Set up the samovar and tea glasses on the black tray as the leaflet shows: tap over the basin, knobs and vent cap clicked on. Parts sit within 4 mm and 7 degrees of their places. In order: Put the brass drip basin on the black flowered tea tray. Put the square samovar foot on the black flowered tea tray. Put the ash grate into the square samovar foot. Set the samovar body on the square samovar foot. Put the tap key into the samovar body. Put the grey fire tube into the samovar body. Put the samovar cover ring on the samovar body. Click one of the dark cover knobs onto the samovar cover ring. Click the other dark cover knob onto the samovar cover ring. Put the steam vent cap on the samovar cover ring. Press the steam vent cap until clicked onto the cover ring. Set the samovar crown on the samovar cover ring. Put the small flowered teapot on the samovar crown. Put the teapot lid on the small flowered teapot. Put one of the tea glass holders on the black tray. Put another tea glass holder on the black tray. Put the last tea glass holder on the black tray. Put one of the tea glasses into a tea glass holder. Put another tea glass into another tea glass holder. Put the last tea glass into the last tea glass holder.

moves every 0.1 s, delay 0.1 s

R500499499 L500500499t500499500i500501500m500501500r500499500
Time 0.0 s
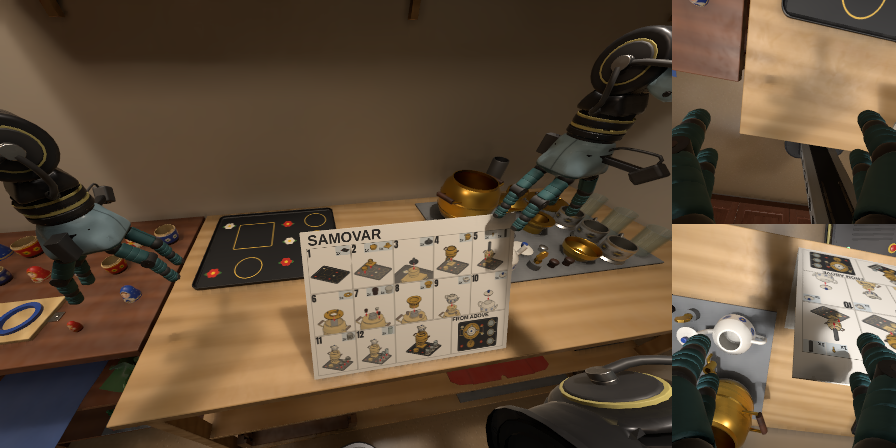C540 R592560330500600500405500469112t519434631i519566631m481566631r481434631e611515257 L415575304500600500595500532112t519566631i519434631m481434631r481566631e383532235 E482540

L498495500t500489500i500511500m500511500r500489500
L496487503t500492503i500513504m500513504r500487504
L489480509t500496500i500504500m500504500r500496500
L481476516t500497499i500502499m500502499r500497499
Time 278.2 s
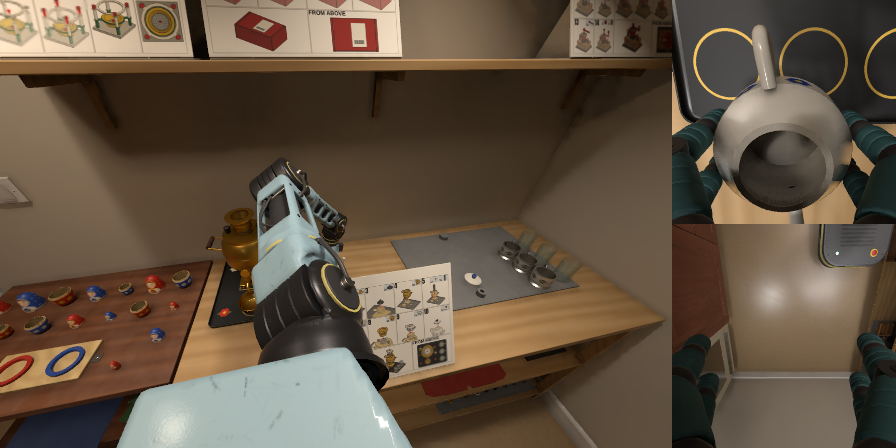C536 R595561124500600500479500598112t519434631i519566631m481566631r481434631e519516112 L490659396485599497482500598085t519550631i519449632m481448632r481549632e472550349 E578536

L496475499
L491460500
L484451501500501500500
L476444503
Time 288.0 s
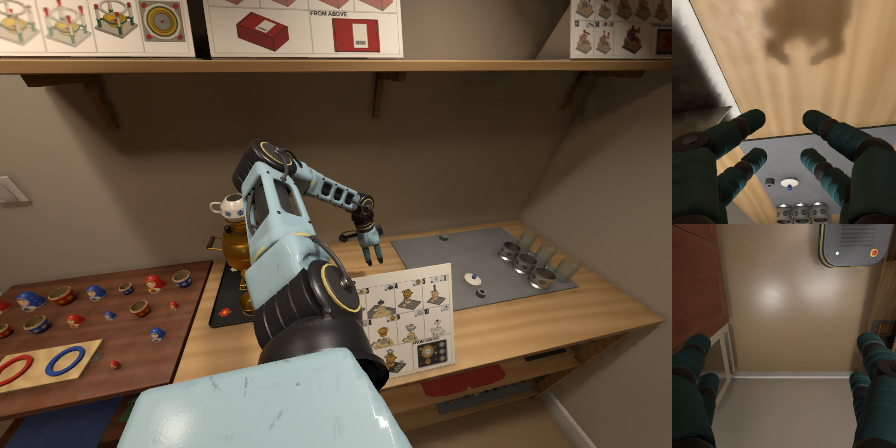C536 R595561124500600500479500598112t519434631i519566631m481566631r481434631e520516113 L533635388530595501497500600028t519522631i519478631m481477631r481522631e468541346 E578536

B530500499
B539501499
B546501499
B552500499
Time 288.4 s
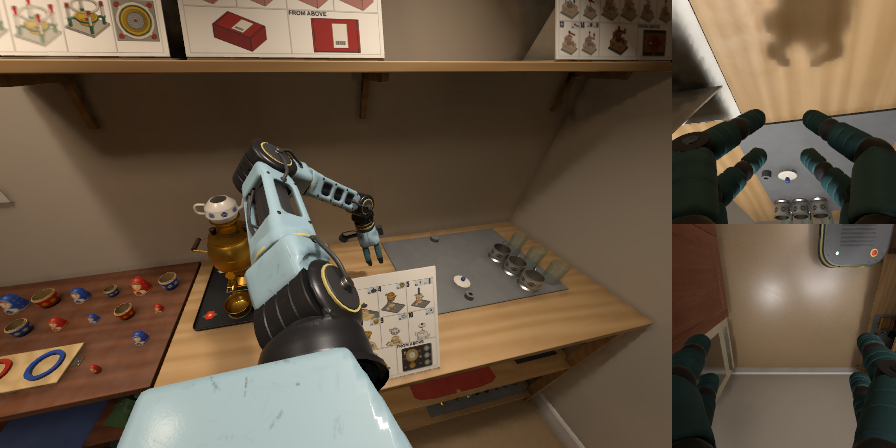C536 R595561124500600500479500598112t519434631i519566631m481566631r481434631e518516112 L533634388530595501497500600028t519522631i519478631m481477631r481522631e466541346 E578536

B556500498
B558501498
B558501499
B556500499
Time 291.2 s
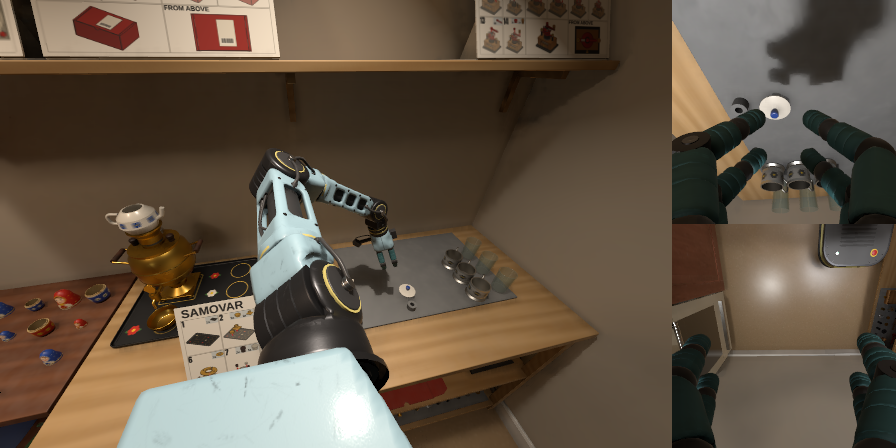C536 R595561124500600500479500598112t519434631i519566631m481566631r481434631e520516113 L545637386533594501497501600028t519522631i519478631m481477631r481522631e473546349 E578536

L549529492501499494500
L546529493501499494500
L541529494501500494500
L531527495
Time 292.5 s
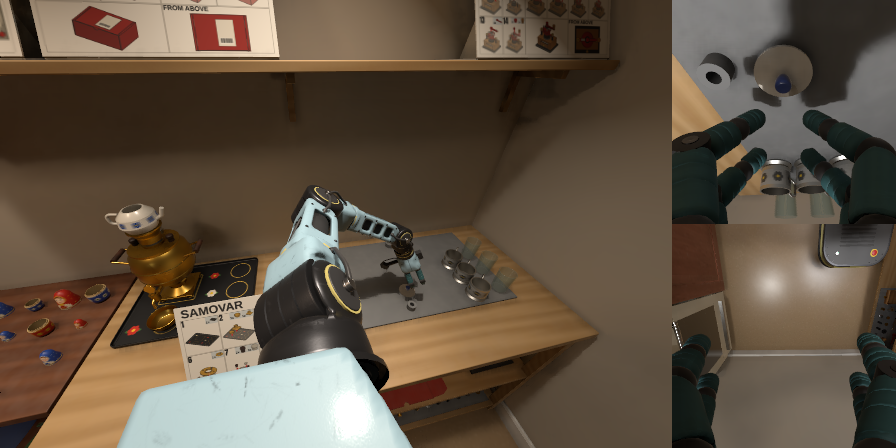C536 R595561124500600500479500598112t519434631i519566631m481566631r481434631e519516113 L571656383543590502497500600028t519522631i519478631m481477631r481523631e490566352 E578536

L498527499
L499525500500500499500
L499517499
hold
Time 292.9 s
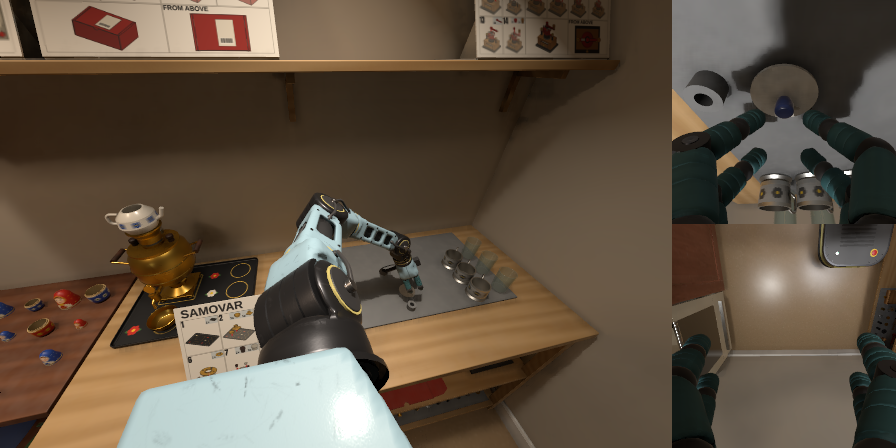C536 R595561124500600500479500598112t519434631i519566631m481566631r481434631e519516113 L571665383543590501496500600028t519522631i519478631m481477631r481523631e492570351 E578536

hold
Lt500495500i500505500m500506500r500494500
L499500500
Lt500495500i500505500
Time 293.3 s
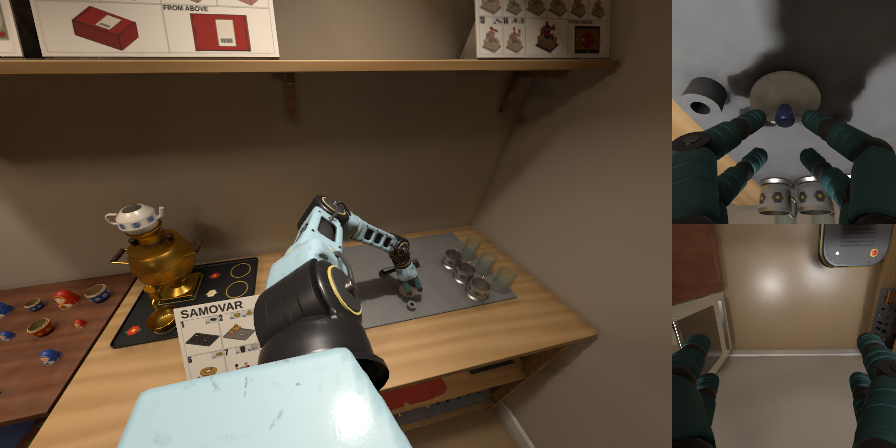C536 R595561124500600500479500598112t519434631i519566631m481566631r481434631e519516113 L571666382544590502496500600025t519520631i519479631m481479631r481521631e493572351 E578536

Lt500495500i500505500m500506500r500494500
Lt500495500i500505500m500506500r500494500
Lt500495500i500505500m500506500r500494500
Lt500495500i500505500m500506500r500494500
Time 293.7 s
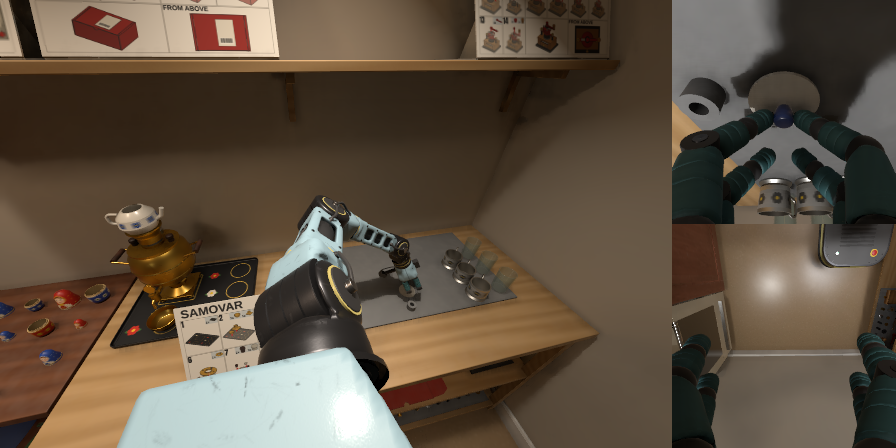C536 R595561124500600500479500598112t519434631i519566631m481566631r481434631e519516113 L571666383544590502496500600014t519515631i519484631m481485631r481515631e493572351 E578536

Lt500500499i500501500m500506500r500494500
Lm500506500r500494500
Lt500501499i500500499m500506500r500494500
Lt500492498i500511496m500507496r500493496
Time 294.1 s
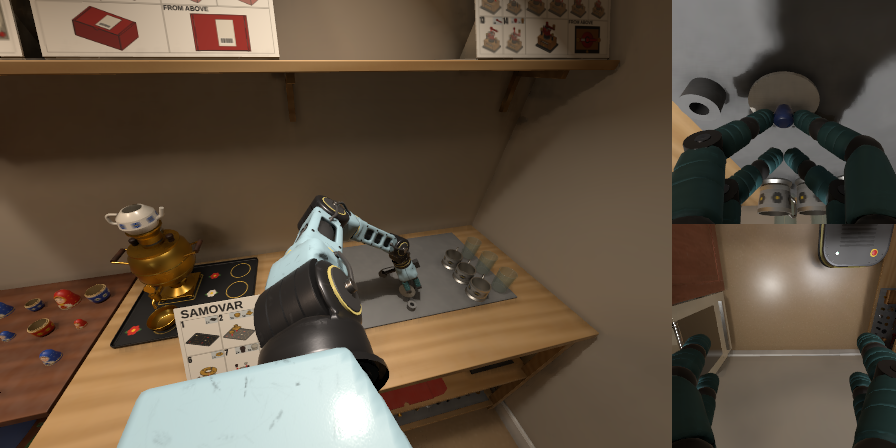C536 R595561124500600500479500598112t519434631i519566631m481566631r481434631e519516113 L571666383544590502496500600014t519515631i519485632m481492631r481507631e493572351 E578536

Lt500486495i500520491m500515491r500485491
L499498499t500482493i500527487m500522486r500478486
L499491499m500521487r500479487
L499483499m500520488r500480488
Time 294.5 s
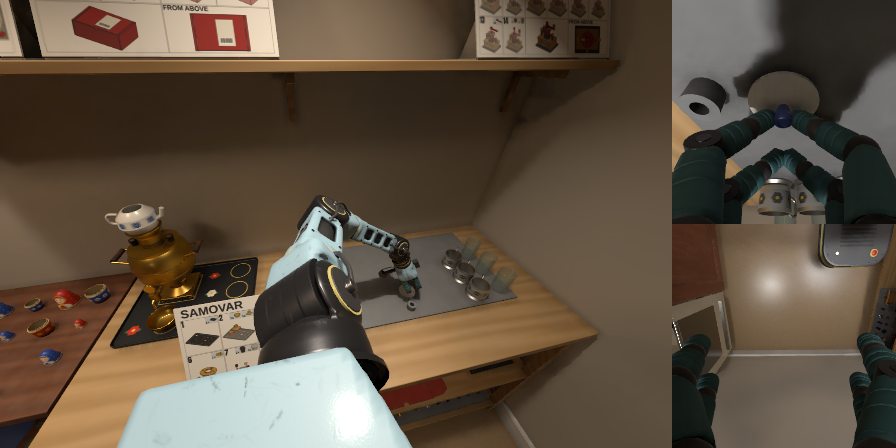C536 R595561124500600500479500598112t519434631i519566631m481566631r481434631e519516113 L571666382544590502496500600009t519512631i519486631m481495630r481505630e493572351 E578536

L499476500
L499475500
L499481500
hold
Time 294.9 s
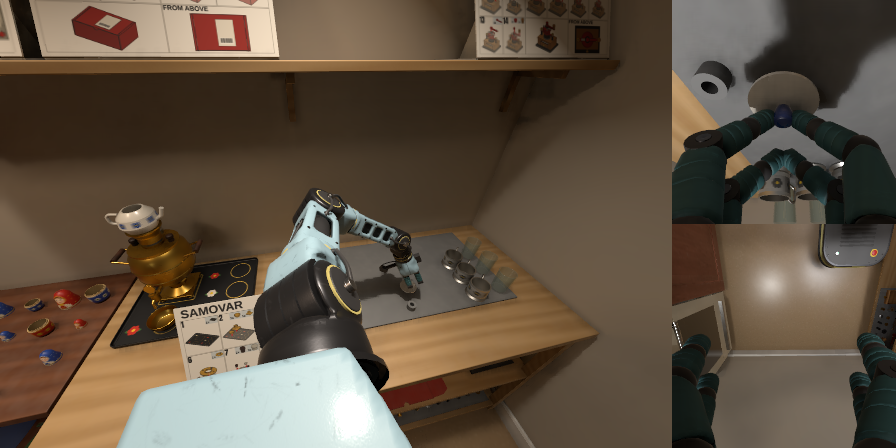C536 R595561124500600500479500598112t519434631i519566631m481566631r481434631e519516113 L571659383544590502496500600009t519512631i519487631m481495630r481505630e490568352 E578536

hold
L500499499
hold
hold
B498500504
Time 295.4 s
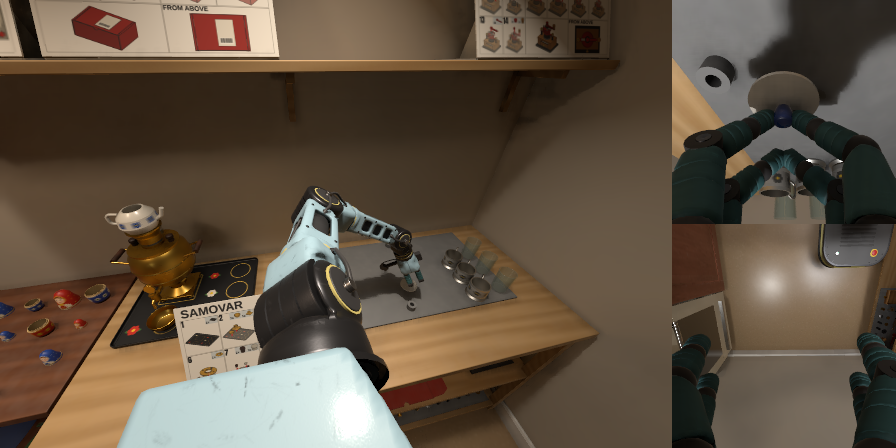C536 R595561124500600500479500598112t519434631i519566631m481566631r481434631e519516113 L571657383544590502496500600009t519512631i519487631m481495630r481505630e490566352 E578536

B490498516
B480496533
B472495548
B466494559
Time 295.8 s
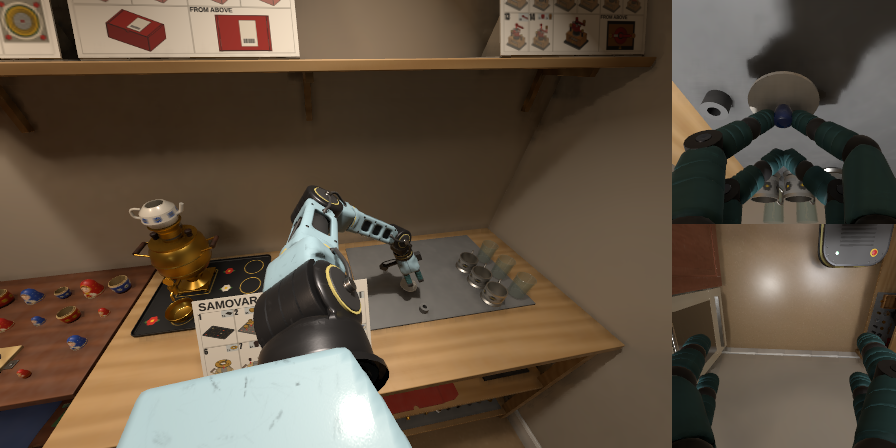C536 R594561124500600500479500598112t519434631i519566631m481566631r481434631e516516112 L570658382543590502496500600009t519512631i519487631m481495630r481505630e491566352 E578536

B462493564
B462492565
B466493560
B471494550
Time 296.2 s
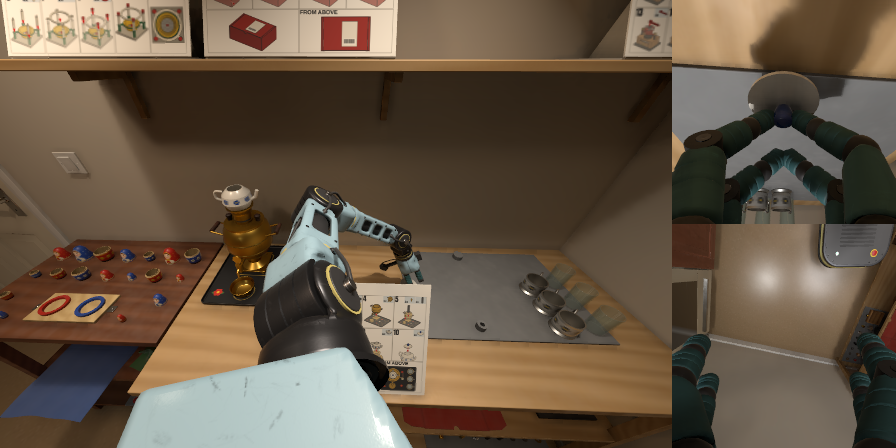C536 R595561124500600500479500598112t519434631i519566631m481566631r481434631e519516112 L571657382544590501496500600009t519512631i519487631m481495630r481505630e496566352 E578536

B479496535
B489498519
hold
hold
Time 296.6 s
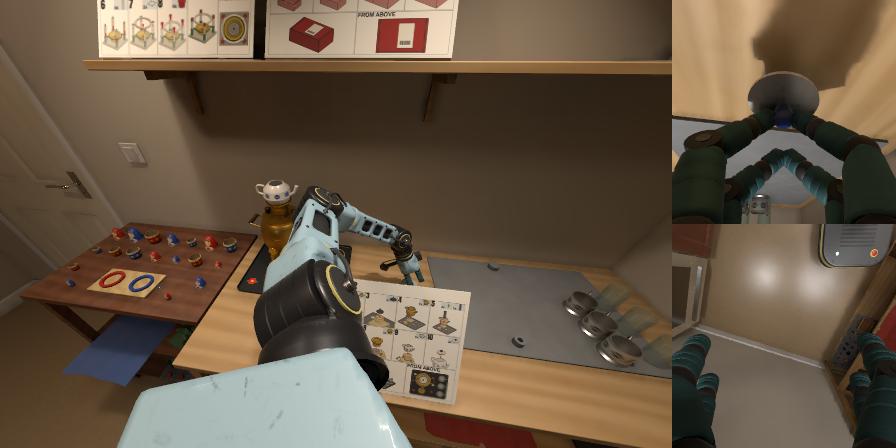C536 R595561124500600500479500598112t519434631i519566631m481566631r481434631e521516113 L572657383544590502496500600009t519512631i519487631m481495630r481505630e492567353 E578536

hold
hold
hold
hold
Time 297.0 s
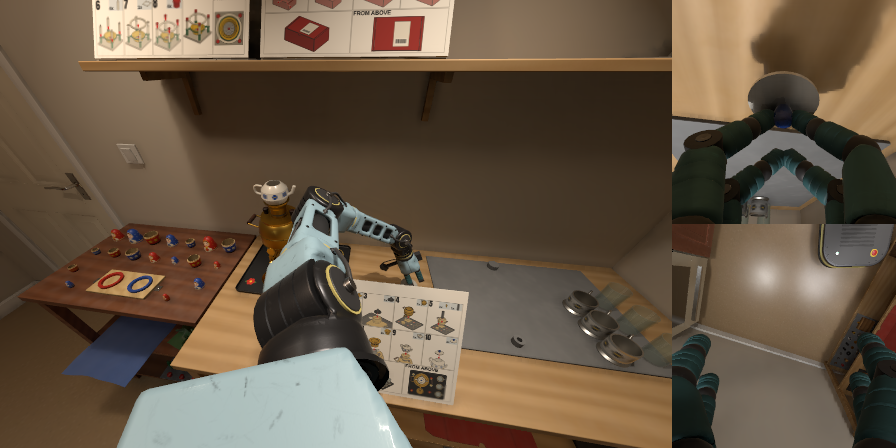C536 R594561124500600500479500598112t519434631i519566631m481566631r481434631e519516112 L571658382544590502496500600009t519512631i519487631m481495630r481505630e489566352 E578536

hold
hold
L499498500500499500500
L496488501500496500500
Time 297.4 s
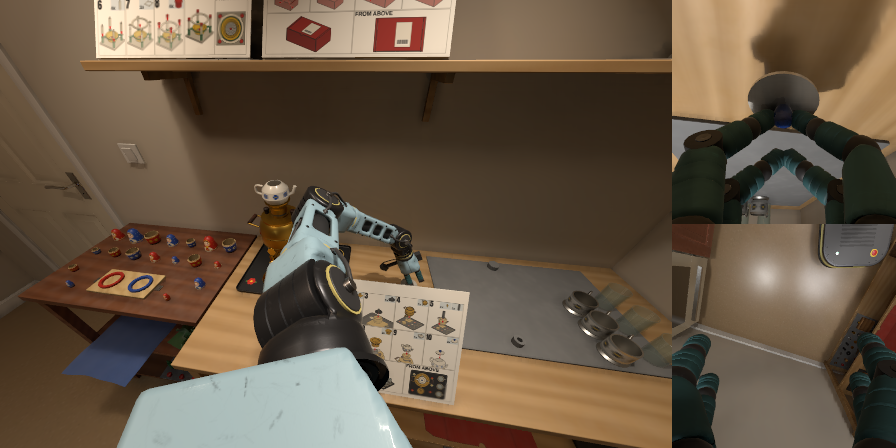C536 R595561124500600500479500598112t519434631i519566631m481566631r481434631e520516113 L571658382544590502496500600009t519512631i519487631m481495630r481505630e490567352 E578536

L491477502500492500500
L482464505500488500500
L473455508500485501500
L465450511500483501500
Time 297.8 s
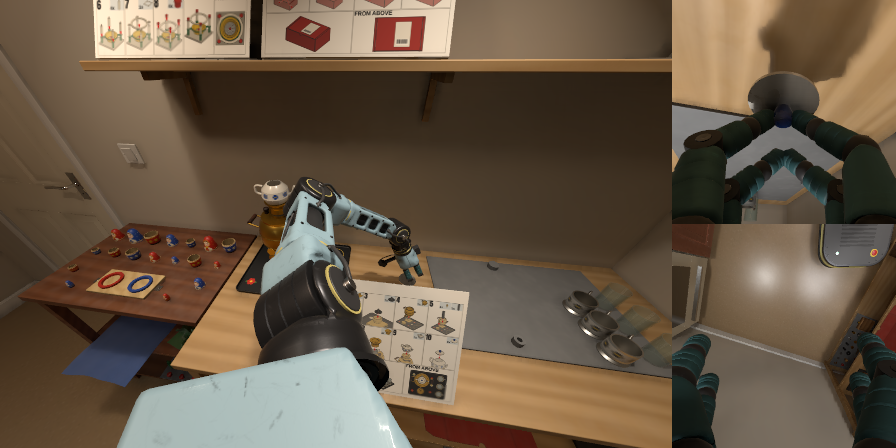C536 R594561124500600500479500598112t519434631i519566631m481566631r481434631e519516112 L567649384543590506486500599009t519512631i519487631m481495630r481505630e486561352 E578536

L461448513499482501500
L459448514499483500500
L458449514499483500500
L456450514499484500500
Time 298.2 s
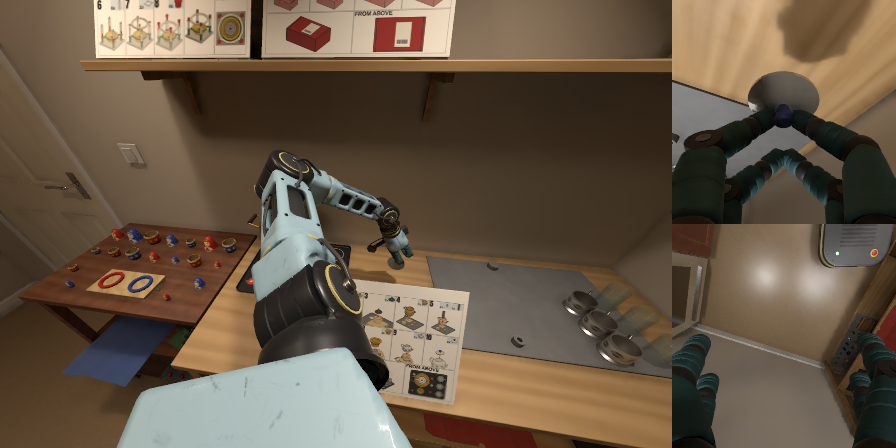C536 R595561124500600500479500598112t519434631i519566631m481566631r481434631e520516113 L555632389541590515466500594009t519512631i519487631m481495630r481505630e475546350 E578536

L455450514499483501500e469466478
L453451513499483501500
L452452512499483501500
L450454511499483501500
